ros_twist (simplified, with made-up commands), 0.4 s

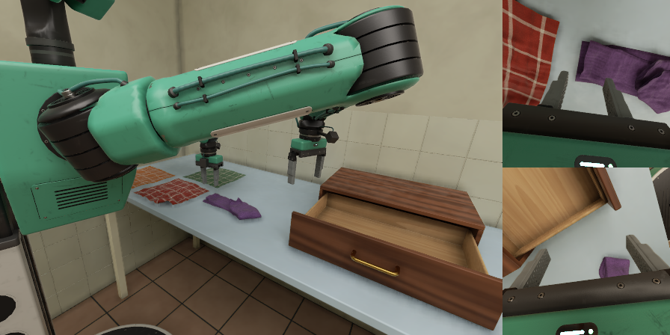R 606 -266 216, -1 0 -100, -99 12 1, 110. L 522 154 84, 2 -4 -100, 37 -93 5, 51. Base. Camera 9 -666 462, 64 70 -31, 75 -66 4

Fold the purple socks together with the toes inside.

right_twist: {linear: {x: 0.000, y: -0.003, z: 0.002}, angular: {x: 0.00, y: -0.01, z: -0.02}}
right_gripper: {position: 0.110}
left_twist: {linear: {x: -0.001, y: -0.001, z: -0.001}, angular: {x: 0.00, y: 0.00, z: 0.00}}
left_gripper: {position: 0.051}
cmd_vel: {linear: {x: 0.000, y: 0.000}, angular: {z: 0.000}}
